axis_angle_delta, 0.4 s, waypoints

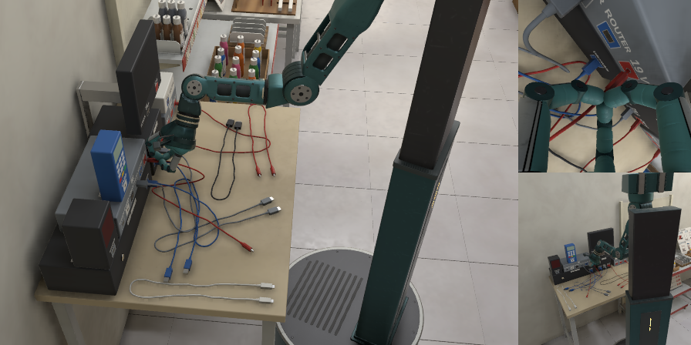R 519 275 119, 52 16 -84, 66 -70 27, 0, tips 0 -9 137, 7 4 133, -7 4 137. Base. Camera -247 1230 1220, 32 -65 -69, -89 -45 1

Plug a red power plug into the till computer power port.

position: 0.3 0.1 0.0; rotation: 0.34 -0.90 0.27 3.8; gripper: 1.2; thumb: 0.0 2.0 -1.7; index: -1.7 -1.0 -1.8; middle: 2.4 -1.4 -2.6
base: 0.0 0.0 0.0
